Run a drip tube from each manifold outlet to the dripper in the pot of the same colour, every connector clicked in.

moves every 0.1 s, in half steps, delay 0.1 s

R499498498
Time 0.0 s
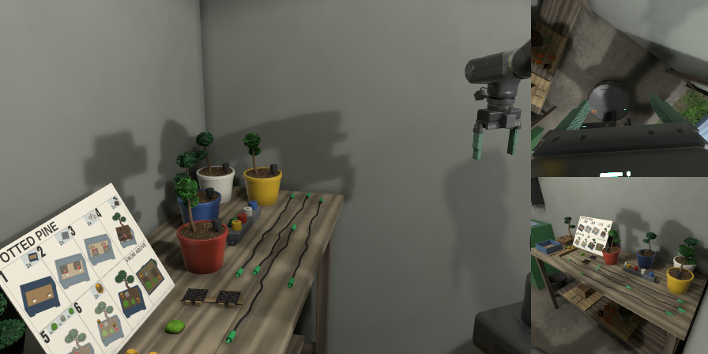C518 R656606607500600500593500537110e649515521

B502499503
B507496510
R500500500 B515492520
B523488531
B530484541
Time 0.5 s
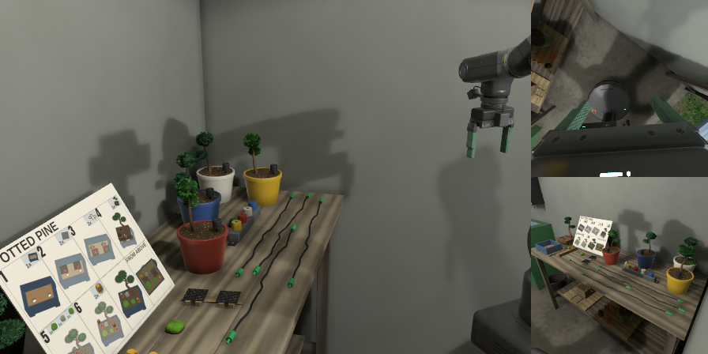C518 R651606611500600500591500541110e649515524

B537481549
B543479557
B548477564
B551475570
B555473574
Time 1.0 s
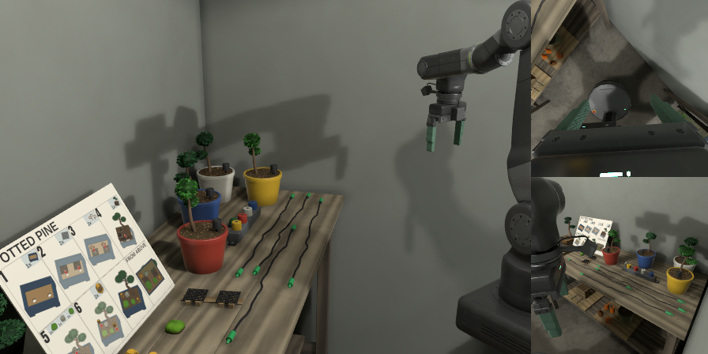C518 R625606632500600500581500559110e641515545

B558472578
B560472580
B560472581
B560472580
B558473577
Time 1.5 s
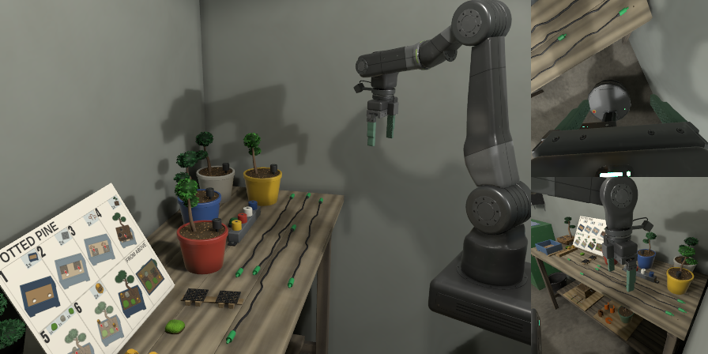C518 R581606651500600500560500580110e624515572

B555474574
B551475569
B547477563
B542480556
B536482549
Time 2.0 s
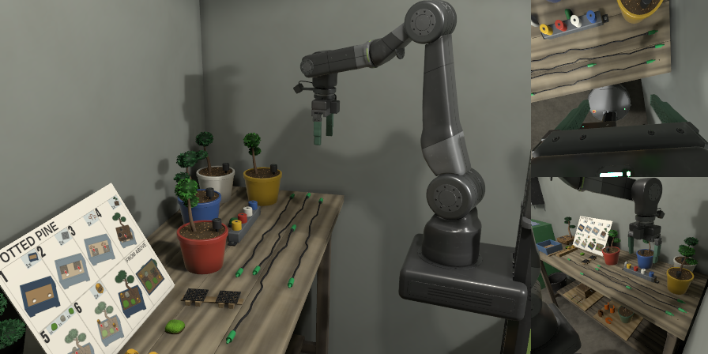C518 R540606657500600500537500593110e601515592

B529485540
B521488530
B514492520
B507496510
hold
